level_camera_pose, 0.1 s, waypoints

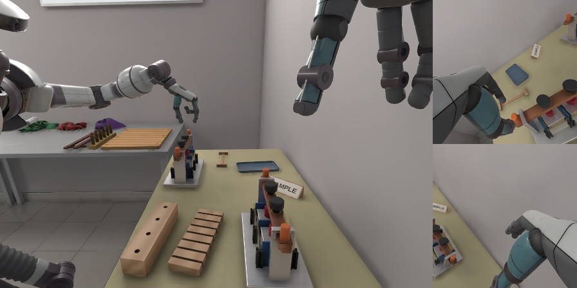R 153 31 247, 0 100 0, 93 0 37, 119, tips 21 -14 152, 30 130 154, 6 130 155. L -139 239 1063, 2 100 0, -100 2 5, 25, tips 21 -26 153, 22 -90 155, 9 -54 92. Base. Camera 461, -1 32 95, 100 2 0
R538508312500600500593500537119t500500500i500500500m500500500 L465560516502600500400502505025t500500500i500500500m500500500 B500500500

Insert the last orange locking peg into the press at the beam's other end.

L465542516503600500400503505050t500518500i499482500
